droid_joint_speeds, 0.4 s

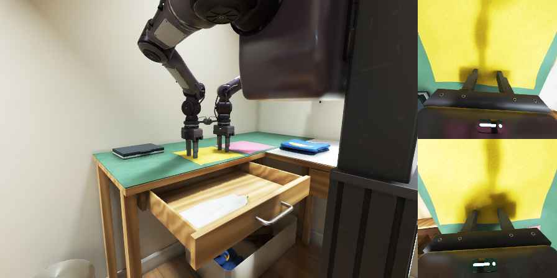R joints 97 34 -125 86 -58 7 56, 519 -213 813, 0 0 -100, 100 -5 0, 46. L joints 89 -3 -118 61 -65 12 65, 528 -27 813, 0 0 -100, -100 5 0, 43. Torso joints 724. Base. Camera -169 450 1031, 76 -63 -17, -64 -77 0

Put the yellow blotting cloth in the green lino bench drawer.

[0.00, 0.00, 0.00, 0.00, 0.00, 0.00, -0.01, 0.63, 0.00, -0.01, 0.00, -0.01, 0.00, 0.00, 0.00, 0.66, 0.000, 0.000, 0.000, 0.000]
